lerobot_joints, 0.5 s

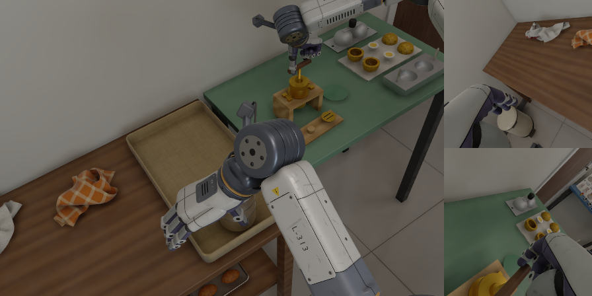R joints -6 104 -11 93 75 -97 130, 355 -666 199, 0 0 -100, -61 -79 0, 38, tips 16 11 125, 14 84 126, 6 44 74, -10 40 66, -21 39 60. L joints 91 1 -61 71 46 -100 57, 639 -58 370, 0 0 -100, -100 0 0, 96, tips 15 12 123, 21 -106 124, 4 -106 125, -13 -107 122, -28 -104 102. Torso joints 724. Base. Camera 582 300 965, 3 -66 -75, -99 8 -10
{"right_j1.pos": -5.6, "right_j2.pos": 104.5, "right_j3.pos": -10.8, "right_j4.pos": 93.0, "right_j5.pos": 75.4, "right_j6.pos": -96.7, "right_j7.pos": 130.4, "right_grip.pos": 40, "right_thumb_x.pos": 15.8, "right_thumb_y.pos": 10.6, "right_thumb_z.pos": 124.8, "right_index_x.pos": 13.8, "right_index_y.pos": 84.0, "right_index_z.pos": 125.6, "right_middle_x.pos": 6.3, "right_middle_y.pos": 43.7, "right_middle_z.pos": 74.5, "right_ring_x.pos": -9.8, "right_ring_y.pos": 40.2, "right_ring_z.pos": 66.0, "right_little_x.pos": -21.5, "right_little_y.pos": 39.0, "right_little_z.pos": 60.0, "left_j1.pos": 90.9, "left_j2.pos": 1.2, "left_j3.pos": -61.0, "left_j4.pos": 71.4, "left_j5.pos": 46.4, "left_j6.pos": -100.0, "left_j7.pos": 56.6, "left_grip.pos": 100, "left_thumb_x.pos": 15.0, "left_thumb_y.pos": 12.0, "left_thumb_z.pos": 123.1, "left_index_x.pos": 21.1, "left_index_y.pos": -105.6, "left_index_z.pos": 124.2, "left_middle_x.pos": 4.0, "left_middle_y.pos": -106.2, "left_middle_z.pos": 125.3, "left_ring_x.pos": -12.6, "left_ring_y.pos": -106.9, "left_ring_z.pos": 121.5, "left_little_x.pos": -28.2, "left_little_y.pos": -104.4, "left_little_z.pos": 102.2, "t1.pos": 723.6, "forward.pos": 0.0, "left.pos": 0.0, "turn_left.pos": 0.0}

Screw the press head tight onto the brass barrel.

{"right_j1.pos": 15.5, "right_j2.pos": 116.5, "right_j3.pos": -29.4, "right_j4.pos": 106.0, "right_j5.pos": 77.6, "right_j6.pos": -86.7, "right_j7.pos": 116.0, "right_grip.pos": 76, "right_thumb_x.pos": 16.0, "right_thumb_y.pos": -12.7, "right_thumb_z.pos": 122.9, "right_index_x.pos": 14.7, "right_index_y.pos": 106.9, "right_index_z.pos": 123.3, "right_middle_x.pos": 6.3, "right_middle_y.pos": 43.7, "right_middle_z.pos": 74.8, "right_ring_x.pos": -9.9, "right_ring_y.pos": 40.6, "right_ring_z.pos": 66.2, "right_little_x.pos": -21.2, "right_little_y.pos": 39.4, "right_little_z.pos": 59.8, "left_j1.pos": 91.0, "left_j2.pos": 1.3, "left_j3.pos": -60.9, "left_j4.pos": 71.5, "left_j5.pos": 46.5, "left_j6.pos": -100.1, "left_j7.pos": 56.6, "left_grip.pos": 100, "left_thumb_x.pos": 15.0, "left_thumb_y.pos": 12.0, "left_thumb_z.pos": 123.1, "left_index_x.pos": 21.1, "left_index_y.pos": -105.6, "left_index_z.pos": 124.2, "left_middle_x.pos": 4.0, "left_middle_y.pos": -106.2, "left_middle_z.pos": 125.3, "left_ring_x.pos": -12.6, "left_ring_y.pos": -106.9, "left_ring_z.pos": 121.5, "left_little_x.pos": -28.2, "left_little_y.pos": -104.4, "left_little_z.pos": 102.2, "t1.pos": 723.1, "forward.pos": 0.1, "left.pos": 0.1, "turn_left.pos": 0.0}
